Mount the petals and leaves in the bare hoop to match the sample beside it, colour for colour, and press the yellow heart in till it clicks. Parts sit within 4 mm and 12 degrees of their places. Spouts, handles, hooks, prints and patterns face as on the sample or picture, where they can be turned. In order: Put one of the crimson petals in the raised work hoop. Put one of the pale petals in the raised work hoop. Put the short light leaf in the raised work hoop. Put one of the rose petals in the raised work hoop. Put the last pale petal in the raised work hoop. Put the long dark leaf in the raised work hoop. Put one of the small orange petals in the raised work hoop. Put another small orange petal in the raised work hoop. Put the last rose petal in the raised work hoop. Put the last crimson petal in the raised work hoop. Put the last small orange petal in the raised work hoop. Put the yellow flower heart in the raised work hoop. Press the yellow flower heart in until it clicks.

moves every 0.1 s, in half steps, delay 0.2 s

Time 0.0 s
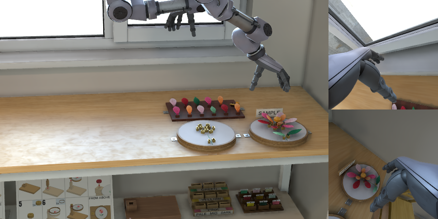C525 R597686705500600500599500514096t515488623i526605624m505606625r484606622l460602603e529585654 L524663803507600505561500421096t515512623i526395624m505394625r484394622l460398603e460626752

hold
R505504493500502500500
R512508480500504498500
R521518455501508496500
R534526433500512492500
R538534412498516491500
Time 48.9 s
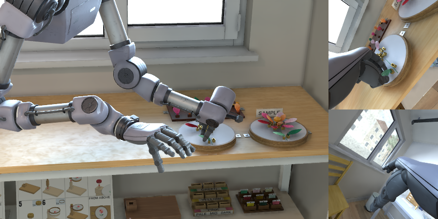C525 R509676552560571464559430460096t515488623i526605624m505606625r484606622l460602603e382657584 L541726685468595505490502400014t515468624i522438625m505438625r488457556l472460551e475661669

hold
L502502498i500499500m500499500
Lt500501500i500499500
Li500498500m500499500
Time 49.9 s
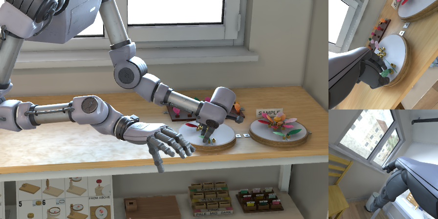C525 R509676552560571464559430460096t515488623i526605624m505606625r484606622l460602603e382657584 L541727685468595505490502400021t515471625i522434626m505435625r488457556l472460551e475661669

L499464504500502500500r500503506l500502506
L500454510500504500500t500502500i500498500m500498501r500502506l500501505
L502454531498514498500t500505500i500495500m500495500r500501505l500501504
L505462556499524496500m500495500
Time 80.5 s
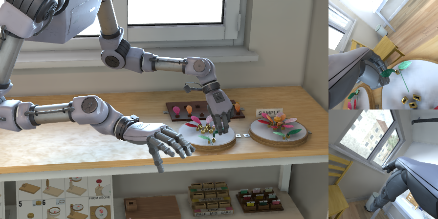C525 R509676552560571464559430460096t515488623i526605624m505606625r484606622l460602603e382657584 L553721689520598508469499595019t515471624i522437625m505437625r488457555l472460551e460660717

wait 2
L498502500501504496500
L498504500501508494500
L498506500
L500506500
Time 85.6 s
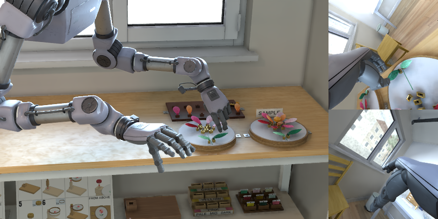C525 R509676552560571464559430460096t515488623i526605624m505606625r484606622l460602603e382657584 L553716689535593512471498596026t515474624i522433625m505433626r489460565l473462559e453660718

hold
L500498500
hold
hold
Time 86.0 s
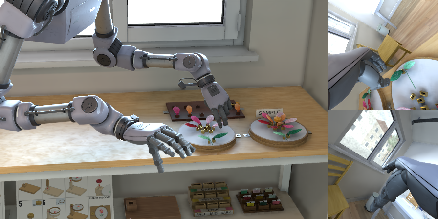C525 R509676552560571464559430460096t515488623i526605624m505606625r484606622l460602603e382657584 L553713689535593512471499596026t515474624i522433625m505433626r489460566l473462560e453660720

Lt500501501i500498501m500500499
Lt500509502i501489502m500508494
Lt499522502i502476502m500521476
Lt500531499i503470499m500522461
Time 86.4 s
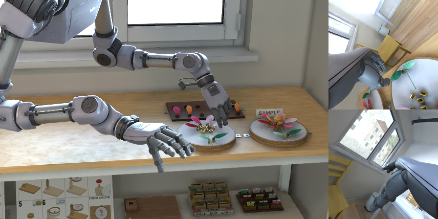C525 R509676552560571464559430460096t515488623i526605624m505606625r484606622l460602603e382657584 L553713689535593512471499596027t515475625i522431626m505434625r489460566l473462560e452660720

Lt500528497i502475497m500512460
Lm500503478
Lm500501492
Lm500500496
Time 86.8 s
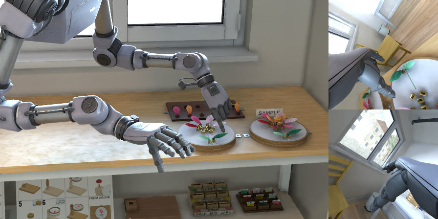C525 R509676552560571464559430460096t515488623i526605624m505606625r484606622l460602603e382657584 L553713689535593512471499596066t515508624i526398625m505457580r489460566l473462560e452660720

hold
hold
L506500513500492502500t500495501i500503501
L512500531498480502500t500492501i499506501
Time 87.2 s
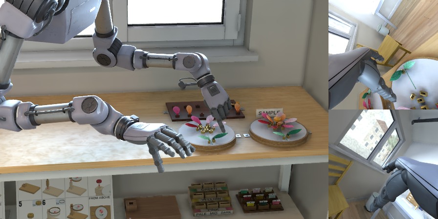C525 R509676552560571464559430460096t515488623i526605624m505606625r484606622l460602603e382657584 L553713689535593512471499596071t515512623i526395625m505457575r489460566l473462560e452660720

L522500555497464504500t500490501i499509501
L526502575495452503500t500490500i499510500
L534502586495444505500t500489500i499510500
L535502593493442503500t500489500i499510500
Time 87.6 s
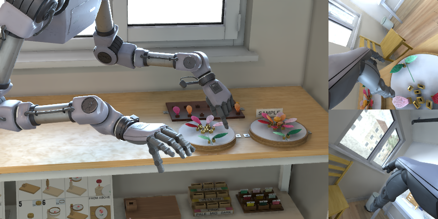C525 R509676552560571464559430460096t515488623i526605624m505606625r484606622l460602603e382657584 L556713697530594516455499589057t515502624i525404626m505457575r489460566l473462560e453658723

L538500595493438503500t500489500i499510500
L534500595494438501500t500489500i499510500
L536500597494438501500t500489500i499510500
L536502597492438500500t500491500i499510500
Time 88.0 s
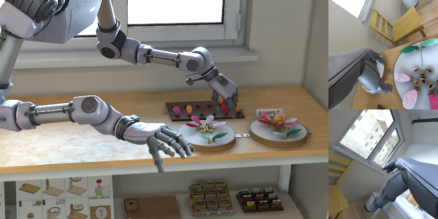C525 R509676552560571464559430460096t515488623i526605624m505606625r484606622l460602603e382657584 L563713716520596522423501563036t515488624i524417626m505457575r489460566l473462560e456655729

L537500599492438498500t500493500i500506500
L536500595494438499500t500499500i499506500
L536502597495438497500t500498500i500504500
L536502597495438497500t500498499i499505499
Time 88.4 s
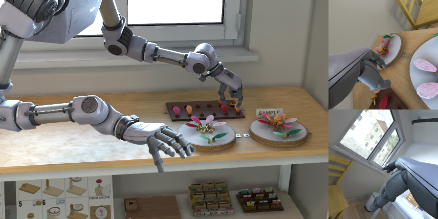C525 R509676552560571464559430460096t515488623i526605624m505606625r484606622l460602603e382657584 L569714736510597522403504525020t515478624i523428626m505457575r489460566l473462560e461652731

L531504590495444497500t501488498i499512497m500500498r500500498l500500498
L528506577497450495500t500498500i500500499m500499500r500500501l500501500
L519518557499464496500t500497500i500503500m500500499r500500501l500500499
L513528535498476498500t499504501i500494502m500500501l500500501
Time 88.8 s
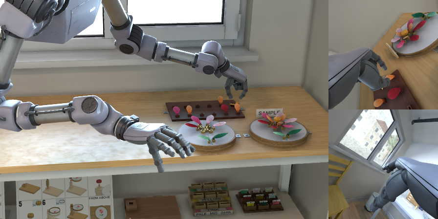C525 R509676552560571464559430460096t515488623i526605624m505606625r484606622l460602603e382657584 L576714754503598520401506484009t516471623i522438624m505457573r489460565l473462559e471651730

L505532517500488500500
L503526505
L500518500i500499500
L500514500t500501500
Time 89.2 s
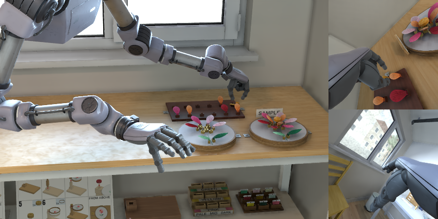C525 R509676552560571464559430460096t515488623i526605624m505606625r484606622l460602603e382657584 L578719761501598519405507469015t515474624i522432626m505457574r489460566l473463559e479650726

L500506500
hold
hold
hold
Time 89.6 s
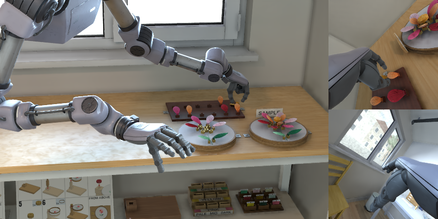C525 R509676552560571464559430460096t515488623i526605624m505606625r484606622l460602603e382657584 L578722761501598519405507469016t515475624i522432626m505457574r489460566l473463559e480651724

hold
L500504500
L500508500
L500514498
L500516498
L500518498
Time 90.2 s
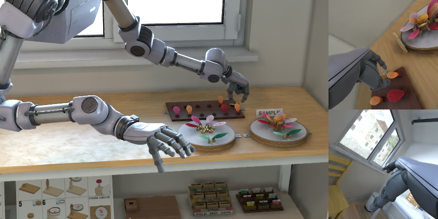C525 R509676552560571464559430460096t515488623i526605624m505606625r484606622l460602603e382657584 L578722761501598519405507469016t515475624i522432626m505457574r489460566l473463559e480651724

L500516500500502500500t500498500i500503500
L500512500t500495500i499506500
L500508500i499506500
Lt500496500i499506500
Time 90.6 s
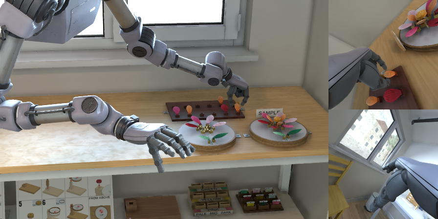C525 R509676552560571464559430460096t515488623i526605624m505606625r484606622l460602603e382657584 L578726761501598519405507470015t515475624i522433626m505457574r489460566l473463559e482651722

Lt501500500i500503499
Lt501496499i500506498m500500499r500500499
Lt501490497i499510496m500500497r500500497l500500498
Lt501486496i499512496
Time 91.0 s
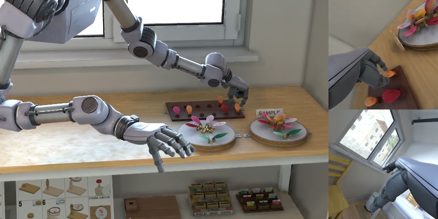C525 R509676552560571464559430460096t515488623i526605624m505606625r484606622l460602603e382657584 L579727761501598519405507470009t515472625i522438626m505457574r489460566l473463559e483651721

Lm500500497r500500497l500500497
Lt502488497i499513496m500500497r500500497
Lm500500497l500500498
L500498500m500500497r500500497l500500498
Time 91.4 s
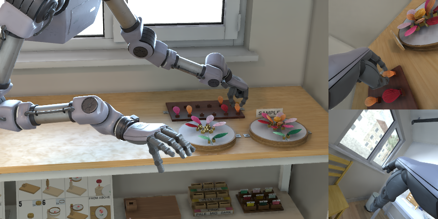C525 R509676552560571464559430460096t515488623i526605624m505606625r484606622l460602603e382657584 L579727761501598519405507470007t514470624i522439626m505457571r489460563l473463557e483651721

L500488502
L498476502m500500497r500499497l500499498
L498456498500502500500
L494442491500506500500m500500497r500499498l500499498
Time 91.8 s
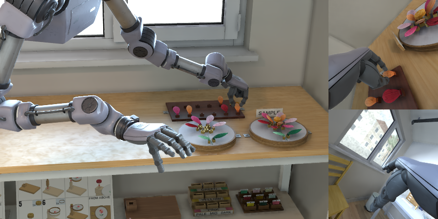C525 R509676552560571464559430460096t515488623i526605624m505606625r484606622l460602603e382657584 L579726761501598519405507470007t514470624i522440626m505456567r489460559l473463555e482651722

L481438472502520500500
L465448448504534501500
L452464425504548501500t503488497m500499499r500499499l500499499
L442480413504556501500
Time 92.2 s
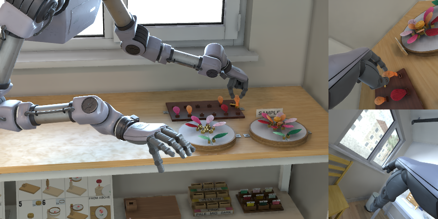C525 R509676552560571464559430459096t515488623i526605624m505606625r484606622l460602603e382657584 L577715759502598520403507476007t514470624i522440626m505456564r488458557l473461552e474651729

L437492406504564501500
L437500406504564499500
L437502406504564499500
L437502408505562497500
